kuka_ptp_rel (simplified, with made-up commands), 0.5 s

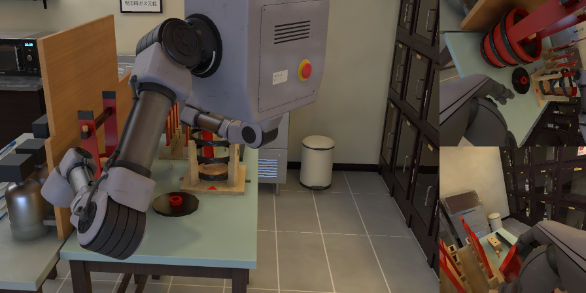R joints 19 3 72 -48 -69 129, 599 -428 217, 65 -19 -74, -27 -96 1, 32, tips 15 23 124, 22 67 124, 5 73 126, -12 43 56, -28 40 51. L joints -28 40 128 90 -60 55, 278 163 252, -30 -95 -8, -72 17 67, 96, tips 15 12 123, 26 -105 124, 5 -106 125, -16 -106 122, -40 -102 103. Torso joints 675. Base. Camera -648 813 795, 64 -68 -37, -73 -69 0

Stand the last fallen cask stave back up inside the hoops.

R: PTP_REL {A1 2.43, A2 0.42, A3 -2.28, A4 2.32, A5 -1.51, A6 -2.37}
R: GRIP(17.1)
